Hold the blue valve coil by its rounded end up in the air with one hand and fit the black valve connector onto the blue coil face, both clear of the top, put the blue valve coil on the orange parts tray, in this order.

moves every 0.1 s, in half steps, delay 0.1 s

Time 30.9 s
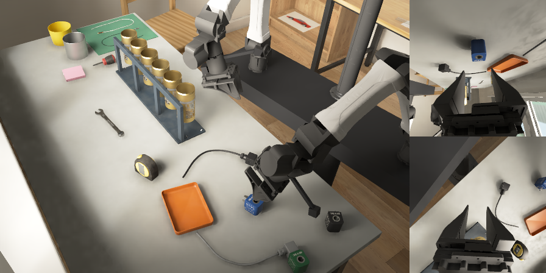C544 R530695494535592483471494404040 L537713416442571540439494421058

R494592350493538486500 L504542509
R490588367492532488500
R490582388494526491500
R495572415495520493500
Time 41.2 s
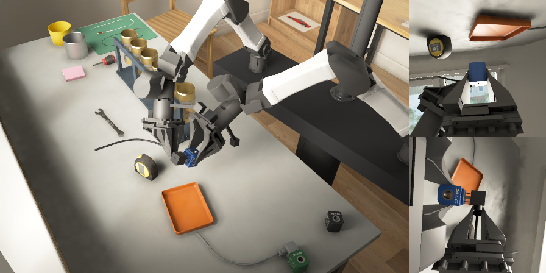C544 R478700435499577436429455446017 L491702440426537444562505422036

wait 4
R507496514504500499500 L477464483499496514500
R494490507500506500500 L482474490498498510500
R493492507 L482472490
R494498509502508500500 L480466488496498511500
R496502509 L478462487
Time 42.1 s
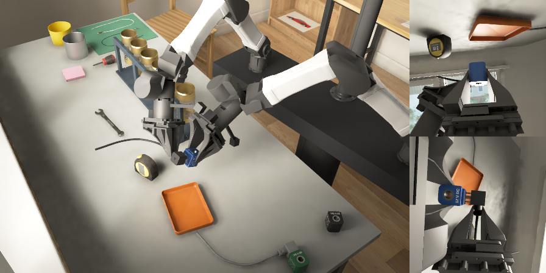C544 R478700435499577436429455446017 L491702440426537444562506422036

R500506510504506501500 L476456485497496516500
R511512516507502497500 L472442478498494520500
R520520520511500494500 L467430471499490526500
R524518521510498492500 L467434469499490524500
R525514519 L469440469
R525512519 L469442469500490522500
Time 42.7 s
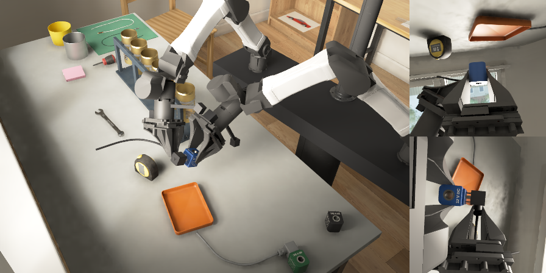C544 R478701435499577437428456447017 L491702440426537444562505421036

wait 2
R540540526516492491500 L466412467500490529500
R557566532523486488500 L463384460501486537500
R573584541528480483500 L459362451501484545500
R588596550533478480500 L455342442502480551500
R591598555535478477500 L451334439501480555500
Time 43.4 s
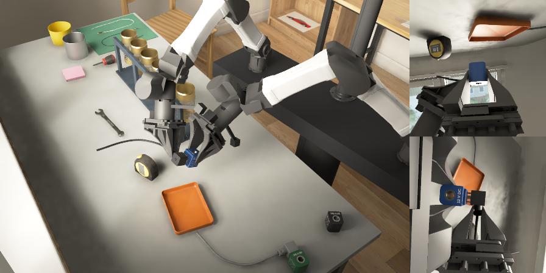C544 R479701435500578437428456446017 L491702439426537444562504422036

R594600558538478475500 L449330439503480558500
R592600559 L449330441
L448330443503480558500
hold
R588596559
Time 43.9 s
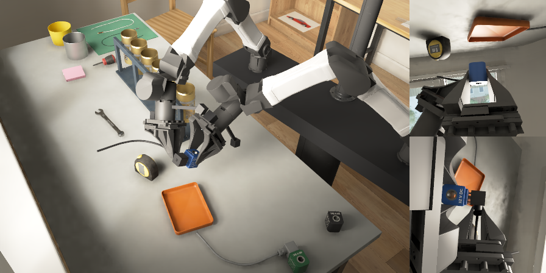C544 R480702435501578437430456444017 L491702438426537443562504422036

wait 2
R654634609562474445500 L451246400503464588500
R717666660586468417500 L453166360501448616500
R766682701604460399500 L463100329503436639500
R804688735617454383500 L472048307503428658500
R809686740620452381500 L474040305504426662500
R795676729615454386500 L472056315503430656500
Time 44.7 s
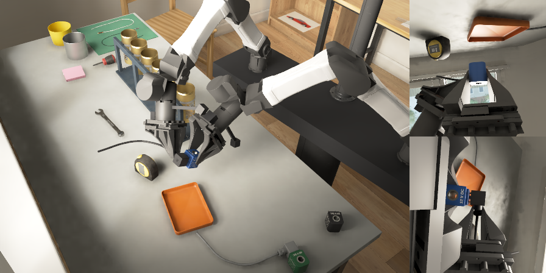C544 R481703436502579438429458443017 L492700437427536442563504423036

R737656680594462411500 L459132351502444631500
R672630627570472435500 L448222392502458600500
R609588575545482460500 L455314432501472567500
R556548536525492478500 L464390464500482543500
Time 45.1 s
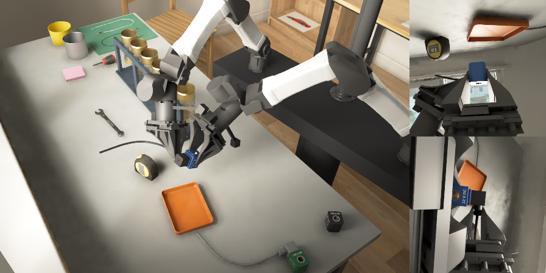C544 R482704437504579439428460443017 L491700437427535441564504423036

R545540528520492484500 L468404467499484536500
R549544530 L469402463499484536500
R551546531522492482500 L468400459
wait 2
R626606585549478459500 L454294415502468572500
R694654633574464435500 L448198375503454605500
R741674673592456419500 L452132343505442627500
R775684702605450405500 L458086324505436646500
R780684708606450401500 L458078322505434648500
R766672699601452406500 L458098332504438642500
R701640645575462430500 L452192372502452611500
R630598585548476457500 L453300419501468574500
R560542535520488482500 L469394463500484541500
R500488492495498505500 L490476498500496510500
R463444470480506518500 L511526518500504490500
R445422460472508527500 L525554526500508480500
R463444470480506520500 L516530511498502487500
R487472483490500510500 L503500496498498500500
R493480486494500509500 L498492487499496504500
R495482487 L499490485
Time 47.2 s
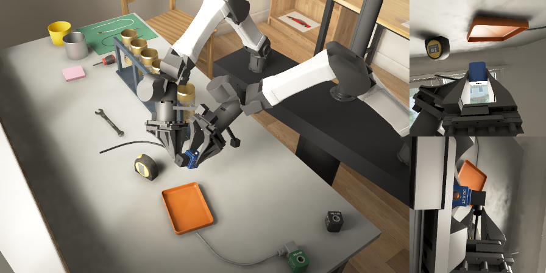C544 R480702435501577437429456445017 L492703439427538443563504422036

R495482487 L498490489499496504500
hold
R495482487494500509523
R494482489494500507500 L497490493
R498486491497500505500 L497490495
R512492502500496498500
R520494510503494495500
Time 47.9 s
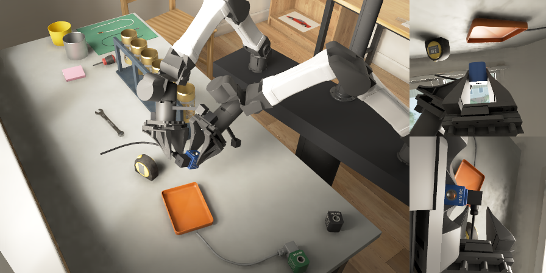C544 R480701434500577436429454446040 L492703439427538443562503422036

R525484528506492493500
R529468547506492491500
R525442568 L496494501500502502500
R516410585503490495500 L497498504501508496500
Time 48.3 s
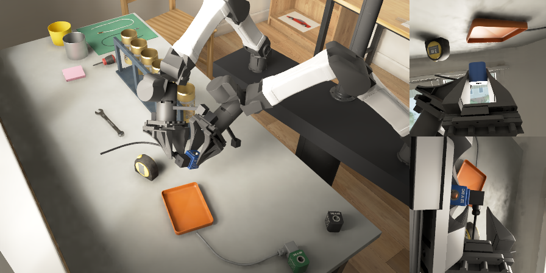C544 R480702436501578437429456445039 L492703439427538443562503422036

R497384597498492498500 L496490489504512491500
R470372598493494503500 L496484469507516483500
R455388593493496505500 L499506434510516471500
R450414584495498503500 L502522400514514462500
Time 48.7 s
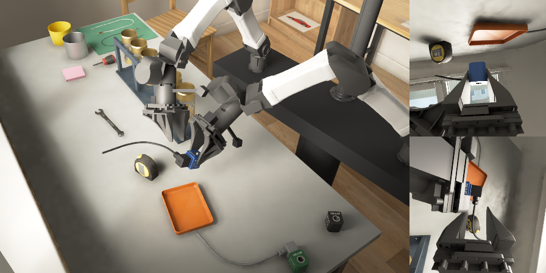C544 R479691445502578437430457444040 L493705440427542446560502420036

R456434565495498503500 L499526384517514458500
R468446547495498503500 L501540382519514457500
R482456531 L507560395520514453500
L511572416520516453500
